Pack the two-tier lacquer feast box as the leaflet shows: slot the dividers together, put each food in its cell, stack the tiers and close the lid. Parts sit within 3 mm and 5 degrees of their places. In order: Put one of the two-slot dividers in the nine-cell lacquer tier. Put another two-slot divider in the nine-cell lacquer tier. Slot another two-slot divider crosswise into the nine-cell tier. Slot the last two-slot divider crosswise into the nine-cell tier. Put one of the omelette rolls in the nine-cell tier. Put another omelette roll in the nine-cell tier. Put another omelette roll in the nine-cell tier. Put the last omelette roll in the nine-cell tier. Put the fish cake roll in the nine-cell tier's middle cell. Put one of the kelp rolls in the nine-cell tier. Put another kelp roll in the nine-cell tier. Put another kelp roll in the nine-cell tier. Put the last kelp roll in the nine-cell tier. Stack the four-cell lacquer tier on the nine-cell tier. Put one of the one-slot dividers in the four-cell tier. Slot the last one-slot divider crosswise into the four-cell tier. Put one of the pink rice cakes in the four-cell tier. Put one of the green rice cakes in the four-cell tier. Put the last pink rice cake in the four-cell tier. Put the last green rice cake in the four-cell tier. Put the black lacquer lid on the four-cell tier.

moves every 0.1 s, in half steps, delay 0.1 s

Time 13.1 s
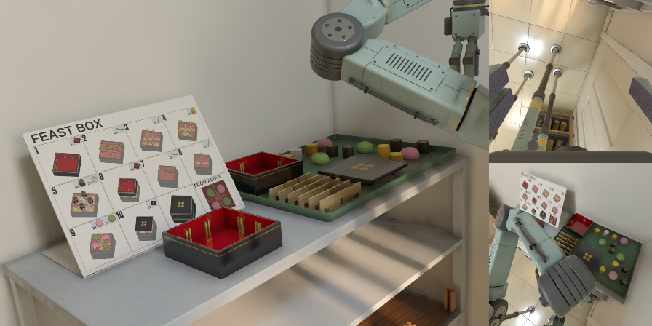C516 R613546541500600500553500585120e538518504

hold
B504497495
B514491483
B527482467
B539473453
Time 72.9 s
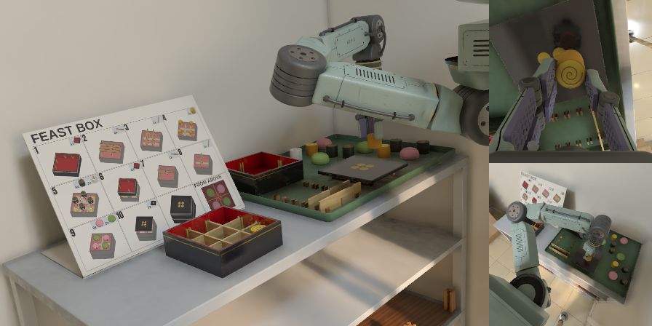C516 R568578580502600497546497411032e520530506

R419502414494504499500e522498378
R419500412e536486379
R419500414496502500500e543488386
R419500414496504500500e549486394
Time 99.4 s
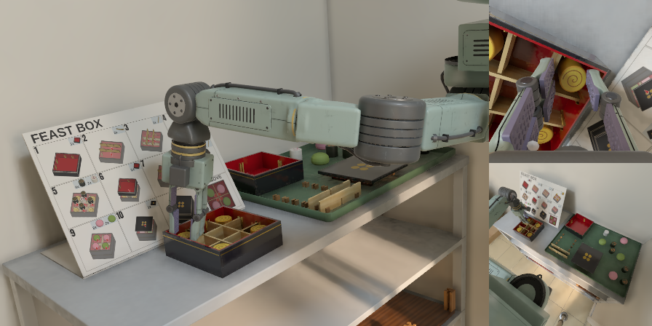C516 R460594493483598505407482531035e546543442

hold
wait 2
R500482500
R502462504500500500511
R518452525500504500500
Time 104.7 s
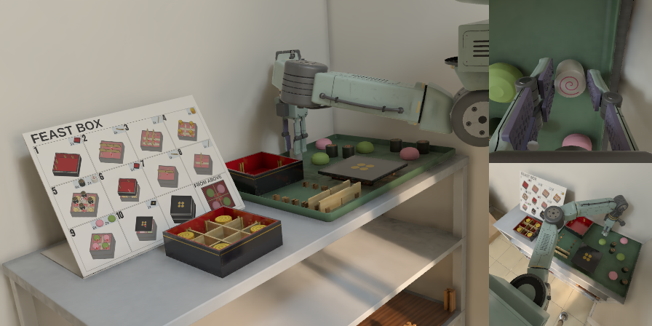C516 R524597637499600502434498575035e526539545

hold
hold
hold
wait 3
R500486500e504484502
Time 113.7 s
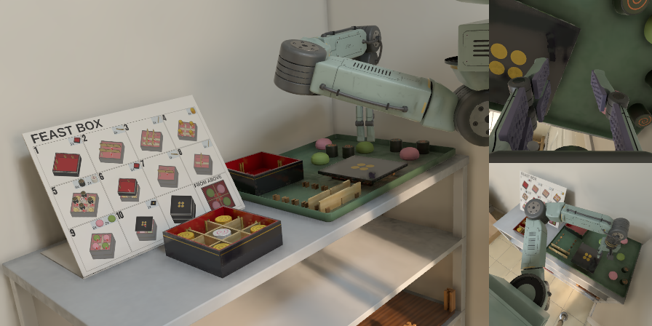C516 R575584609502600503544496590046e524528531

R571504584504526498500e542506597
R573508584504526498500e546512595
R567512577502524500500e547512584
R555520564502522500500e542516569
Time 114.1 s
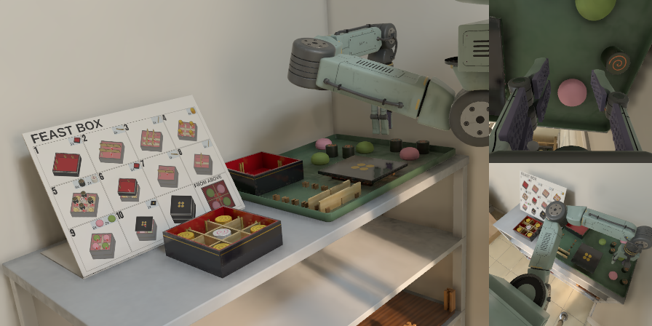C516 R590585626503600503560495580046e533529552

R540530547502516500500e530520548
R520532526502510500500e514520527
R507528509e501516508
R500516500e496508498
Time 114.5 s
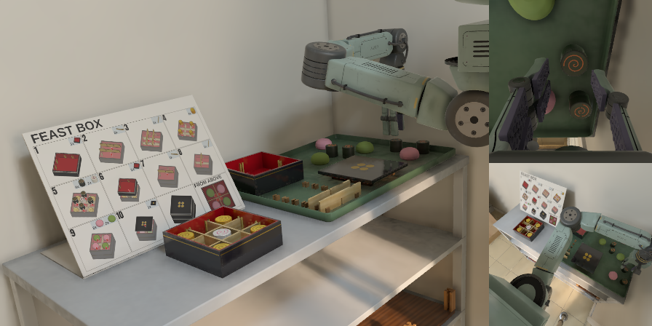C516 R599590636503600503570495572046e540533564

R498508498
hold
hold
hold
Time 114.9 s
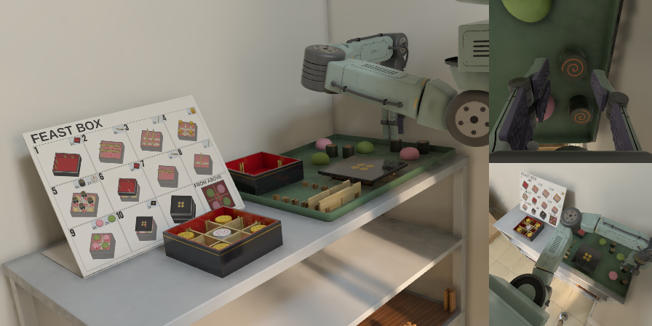C516 R599593636503600504570495571046e539534564

hold
R504510504500500498500
R508520505
R506524503
R504518502
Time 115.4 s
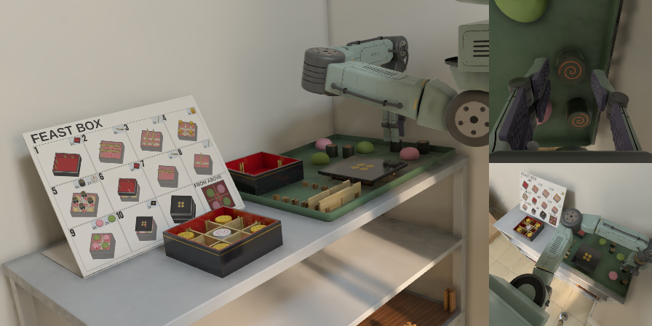C516 R600595637504600504570494571046e540535565

R502510500
hold
hold
R500500500500500500486
hold
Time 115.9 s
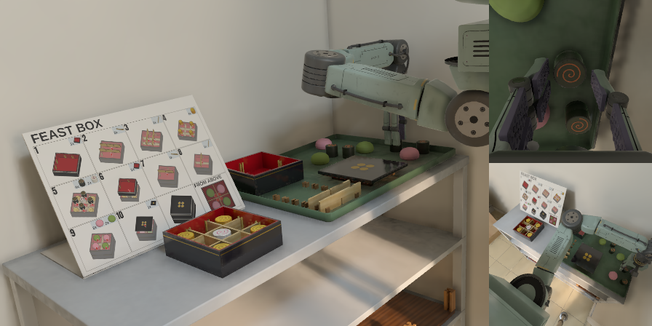C516 R600597637504600504570494571046e540537565

hold
hold
hold
hold
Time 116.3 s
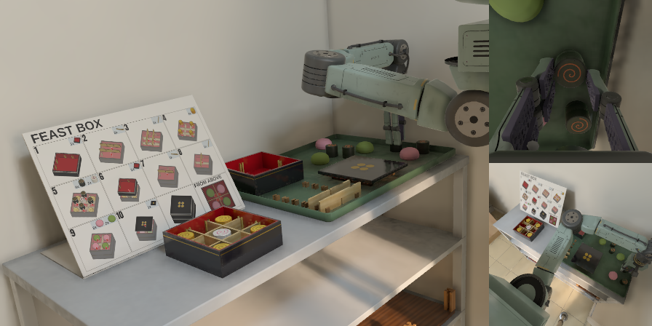C516 R600597637504600504570494571035e540537565

hold
hold
hold
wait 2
R498486500
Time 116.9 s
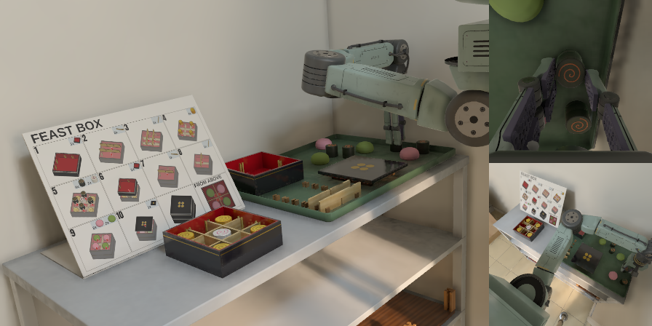C516 R600597637504600504570494571033e540537565

R498474500
R500478500
hold
hold
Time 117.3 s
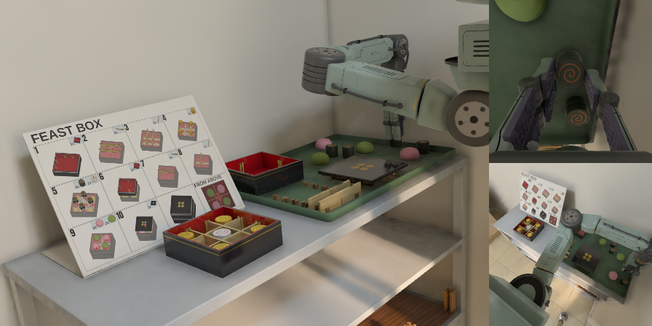C516 R600594637504600504570494571033e540535565

hold
R496480494e497484490
R487460487
R467450471
R448452454
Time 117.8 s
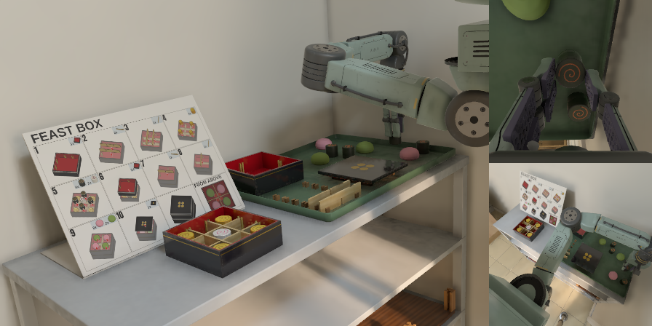C516 R599590636504600504570494571033e539533563

R431464439e454482424
R422476432e453486414
R416486425498498502500
R413494423
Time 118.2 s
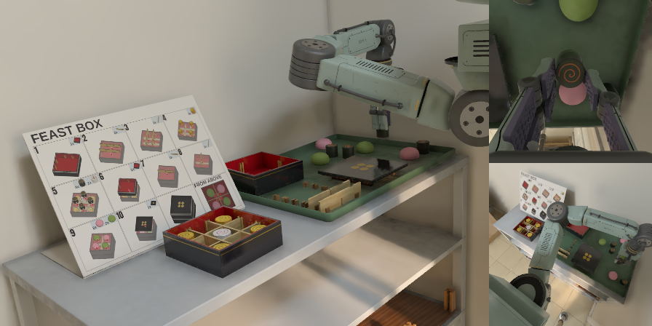C516 R586582624504600504570494571033e531529549

R416498425e462508403
R416500427e468508400
R416500425e474510400
R416500425
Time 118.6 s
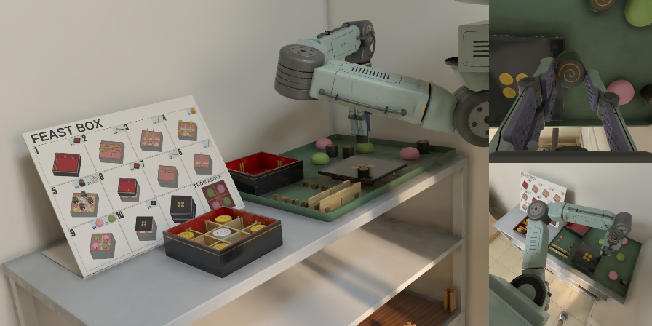C516 R568581608503600504569495572033e522531528

R416500425498498502500
R413500423
R415500423e500514404
R418500425e507510409
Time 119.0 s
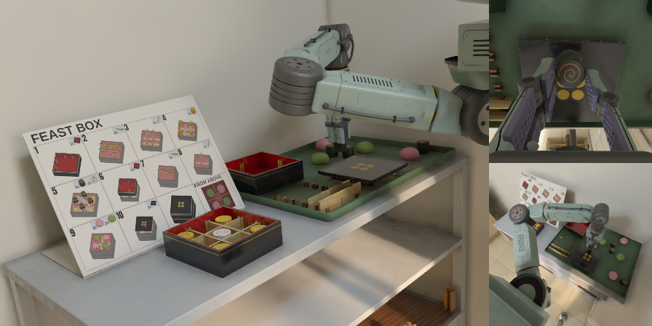C516 R550581592503600504569495572033e519535506

R418500427e509516417
R418500425498498502500e513516417
R417502423e519508418
R417500421e529484417
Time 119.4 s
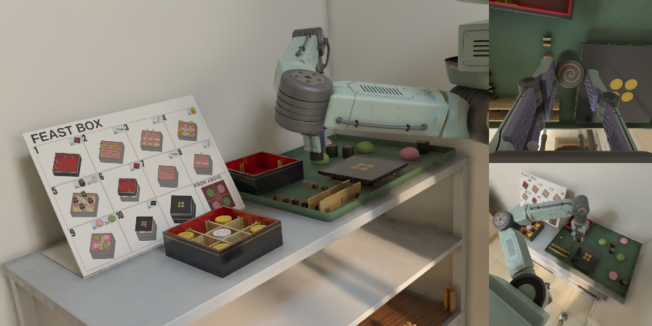C516 R533581577503600503568496573033e521539487

R417500423e530484427
R417498421498498502500e529496433
R419500420e525510442
R419500418e526506448
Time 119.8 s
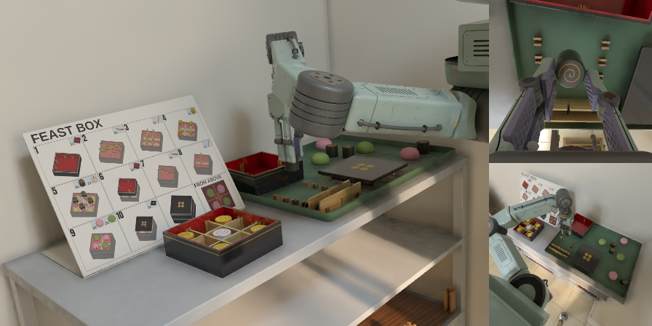C516 R516581560502600503568497573033e526537471

R421500418498500502500e532482451
R423500420e533476457
R425498418498498502500e527492462
R425500416e521506466
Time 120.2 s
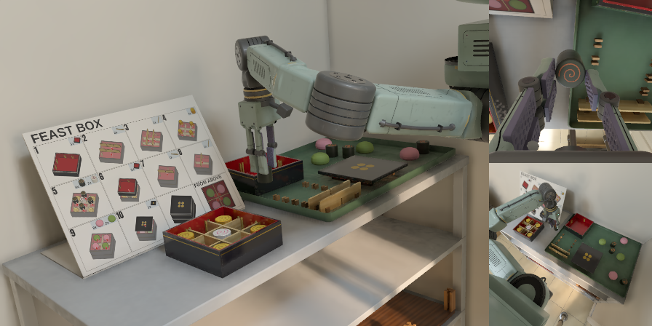C516 R500581543501600502568498573033e533536460

R427500414e518508472
R429500416498500502500e516508477
R431500413e514508479
R434500411e514502481
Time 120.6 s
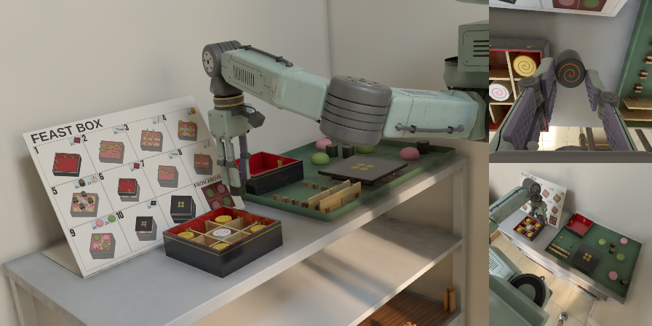C516 R484581525501600502567498574033e537538453

R445502420498498502500
R452504432
R464508447
R475510462
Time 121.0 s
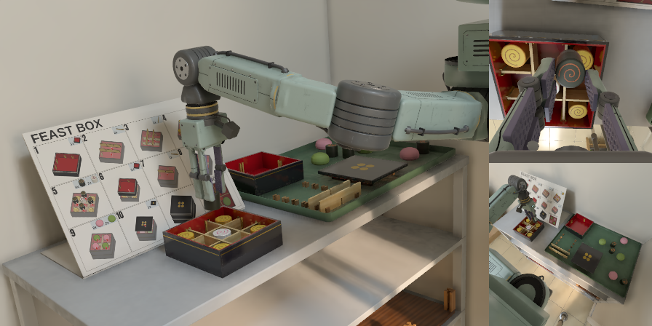C516 R472582508500600501567499575033e539539450

R486508481
hold
hold
hold
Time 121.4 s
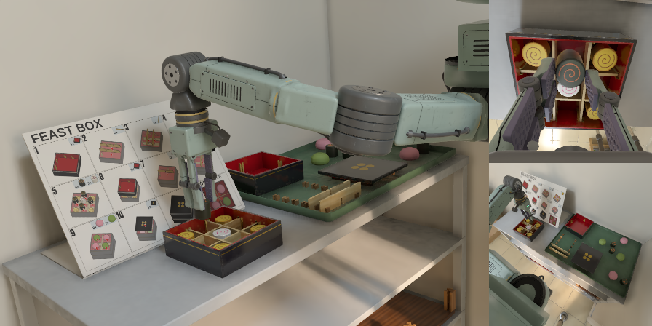C516 R469583503500600501567499575033e539541449

R500516502498500500500
R500532502e500510498
R500546502e500518496
R502546500e501520494
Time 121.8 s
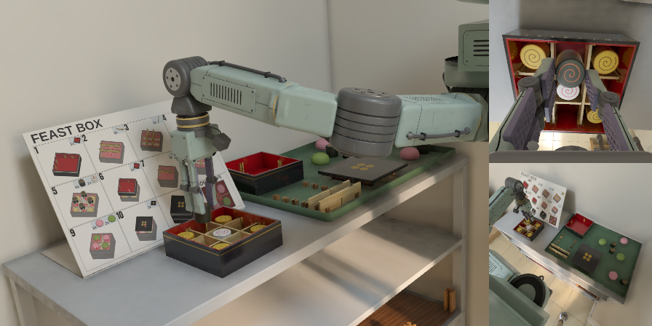C516 R469587503500600500567500574033e539542449

R502542502e501522494
R500532500500498500503e502514496
R500516500
R500506500
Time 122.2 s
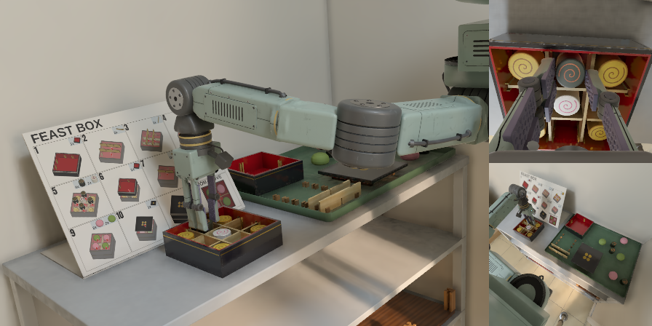C516 R469595504500600500566500575033e539546448

hold
hold
hold
hold
R500480500
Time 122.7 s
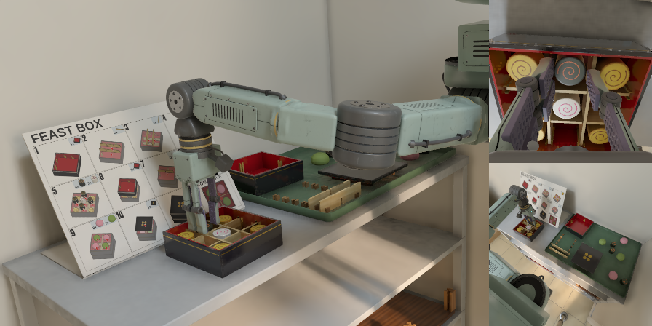C516 R469596504500600500566500575036e539546448

R504462504500500500510
R518452525500498500500
R536460549500494500500
R554472572498492500500e493480513
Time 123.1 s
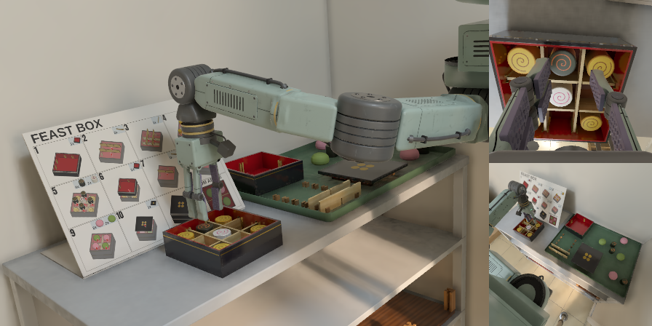C516 R471588507500600500565500576046e539543449

R563484585500490500500e491476517
R568492593500488500500
R570496595500488500500
R570496595500490498500e479488532
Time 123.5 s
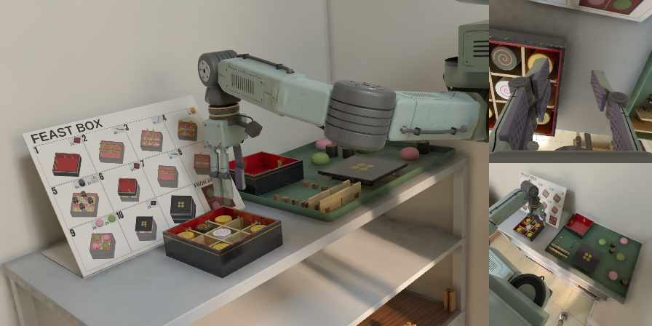C516 R485585525499600499559501581046e538539452

R568498593502490498500e477486536
R570500595502490498500e474486544
R570500595502490500500e472486550
R570500593500488500500e472484554
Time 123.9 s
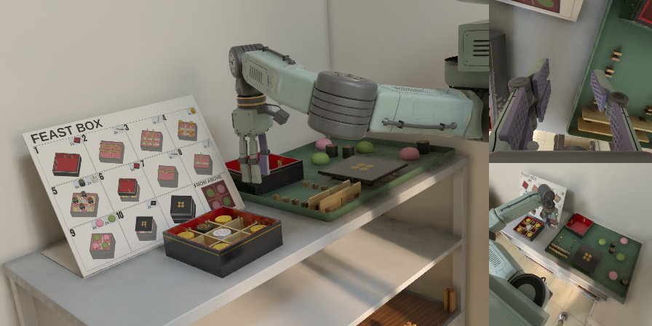C516 R499585544500600499553501585046e533536460

R570498595502488498500e471484563
R568498593502490498500e472484571
R568498593500490500500e474482572
R568500591500490500500e476484578
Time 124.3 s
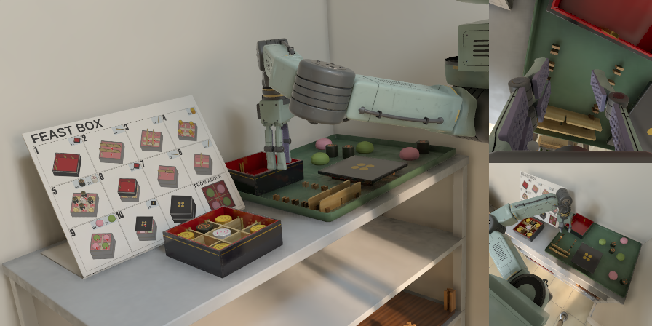C516 R513584564500600499546501589046e527532473

R568500593502490500500e479486586
R568500591502490500500e483486590
R570498595502490498500e488484593
R570498593502488498500e494484597
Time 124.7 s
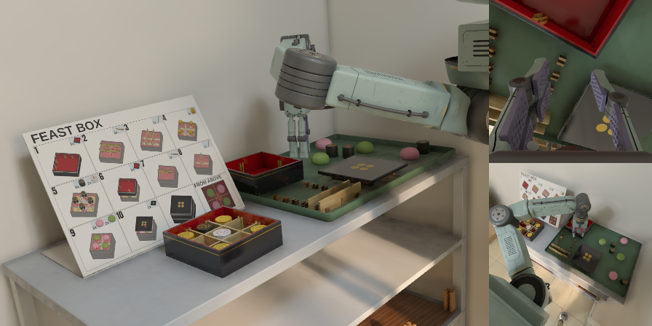C516 R528585583499600499539501592046e522529491

R570498593500488500500e498486600
R570500593500490500500e504488602
R568500593502490500500e510490601
R568500591502490500500e514498601
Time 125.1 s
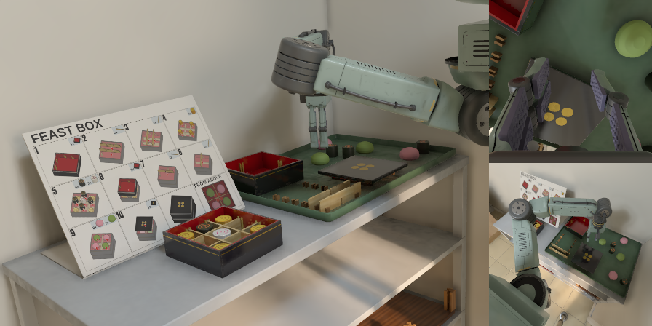C516 R542584602500600499532501595046e522525512

R570502593502490500500e513524605
R568508591502490500500e517532605
R563514585502490500500e526518596
R552520570502490500500
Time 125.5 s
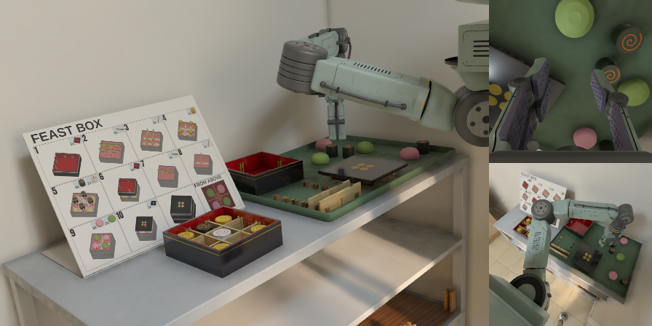C516 R556585622500600499524501597046e525528535

R541528555502492500500
R521534530
R507530509
R498516500
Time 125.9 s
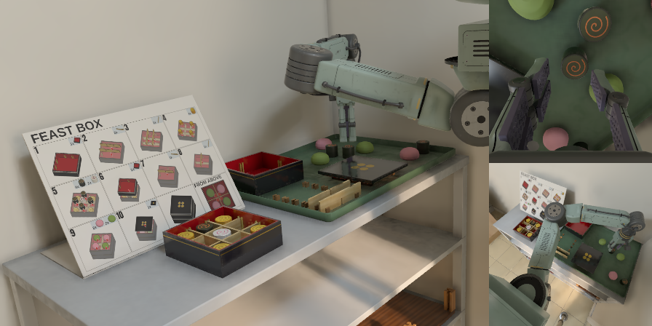C516 R563591631500600499520501598046e529531548

R498504498
hold
hold
R500500500
hold
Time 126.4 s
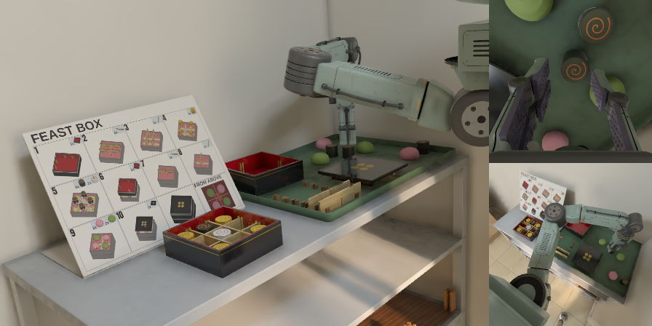C516 R563592631500600500520500598046e529533547

R496506504
R491516509500500502500
R491524511500498502500
R495524506
R498516502
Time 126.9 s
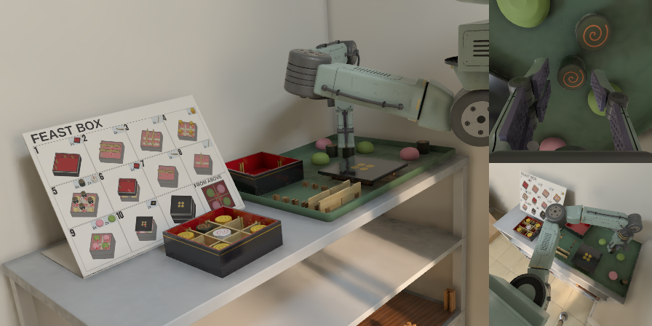C516 R562595632500600500520500598046e529534548

R500508500
Re502492500
hold
R500498500500500500487
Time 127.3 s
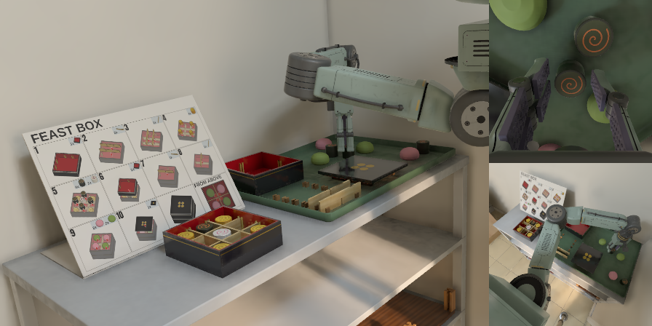C516 R562598633500600500519500598046e529535549

R500500500
hold
hold
R500500500500500500495
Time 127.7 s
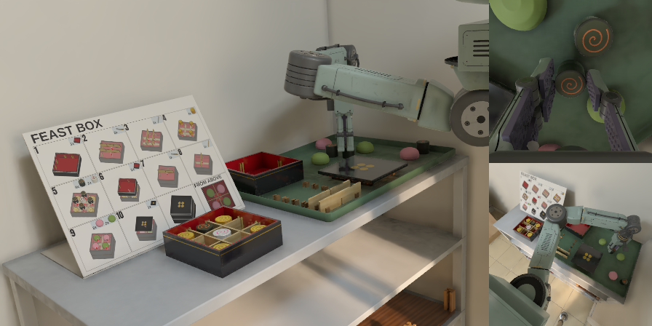C516 R562598633500600500519500598035e529534549

hold
hold
hold
hold
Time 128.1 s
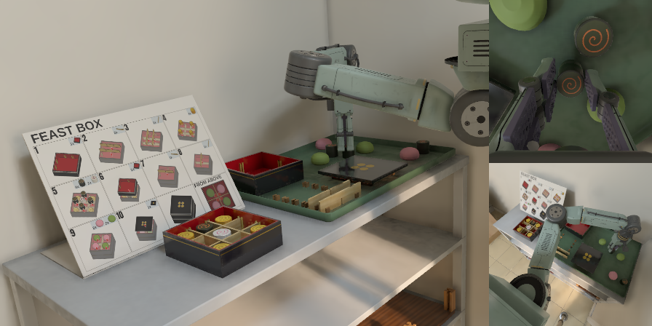C516 R562597633500600500519500598032e529534549

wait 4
R500486500
R500474500
R500476500
hold
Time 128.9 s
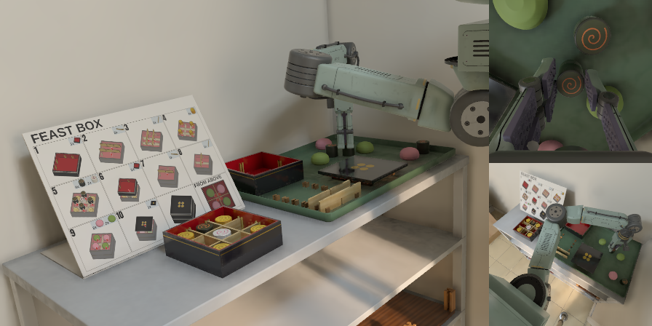C516 R562595633500600500519500598031e529533548

hold
hold
R497480492500504500500
R493460483500506500500
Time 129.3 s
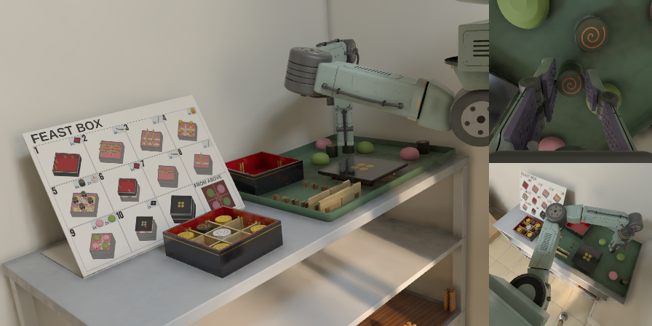C516 R562594633500600500519500598031e529533548

R483448459500508500500
R473454438500508500500e481474435
R461464417500510500500e473480412
R456476403500512498500e472488400
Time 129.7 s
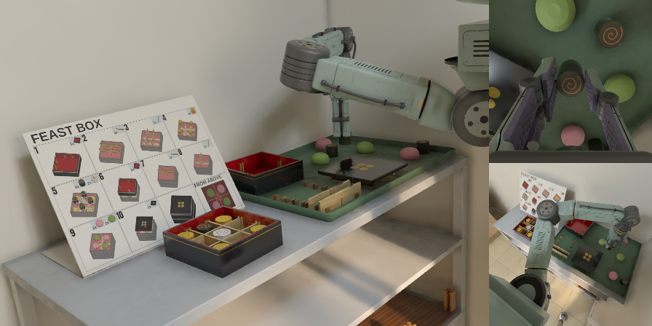C516 R557584623499600500525500597031e527529540

R456488399498512498500
R455494395498512500500
R455498395498512500500
R453500393498512500500e491512386
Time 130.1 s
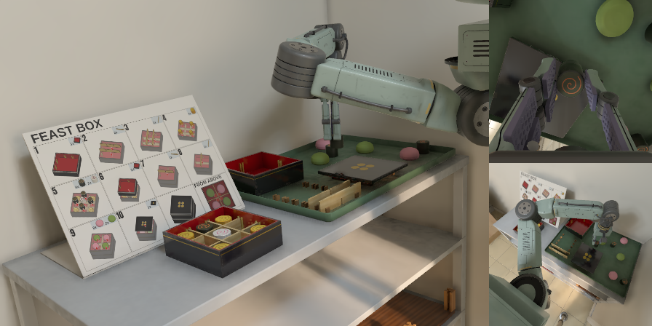C516 R548581602499600501533500594031e521528518

R453500393498512498500e499512386
R453500397498512498500e505518387
R453502395498512500500e513520387
R453502397498512500500e519522390
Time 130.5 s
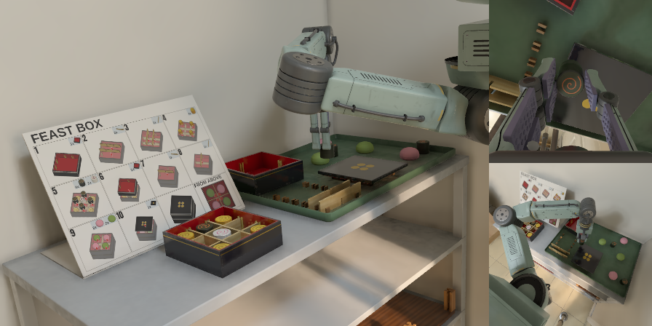C516 R538581580500600501542500591031e521531494

R451500396498512500500e525526392
R451500398500512500500e534524399
R451500398498512498500e548498398
R451500398498512498500e554492405
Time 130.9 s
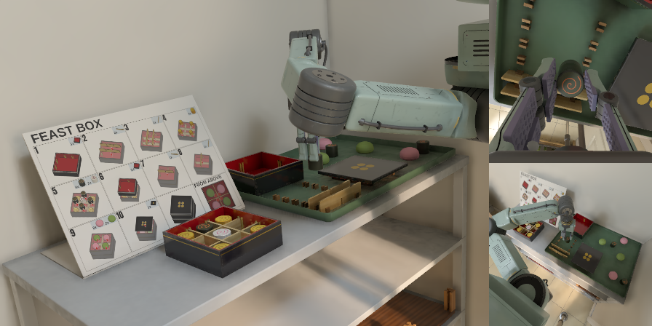C516 R529581558500600501549499587031e526536471

R449500398498512500500e557500409
R449500398500512500500e563494417
R447500398498512500500e562494427
R445498398498512500500e557506435
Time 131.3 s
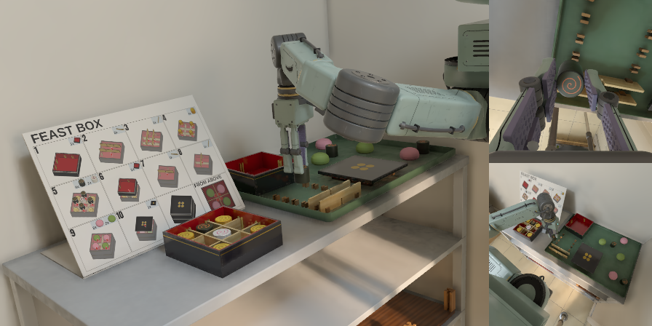C516 R518581537500600501557499582031e539536452

R446500402500512500500e556502445
R444500400500512500500e556488453
R442500402498512502500e547496462
R438498405498512502500e534510471
